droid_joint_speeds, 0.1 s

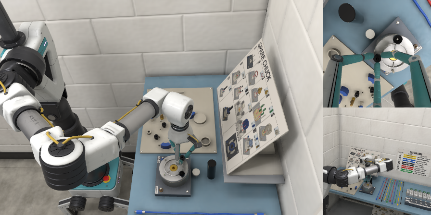R joints 104 50 -115 112 93 -74 -135, 547 -239 88, -1 0 -100, -97 -26 0, 19, tips 0 -15 198, 14 8 199, -13 8 199. Torso joints 411. Base. Camera 591 -821 1073, -10 64 -76, 99 5 -9

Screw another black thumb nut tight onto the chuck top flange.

[-0.05, 0.03, 0.08, -0.01, 0.00, -0.04, -1.17, 0.90, 0.000, 0.000, 0.000, 0.000, 0.000, 0.000, 0.000, 0.000, 0.000, -0.003, 0.000, 0.000, 0.00]
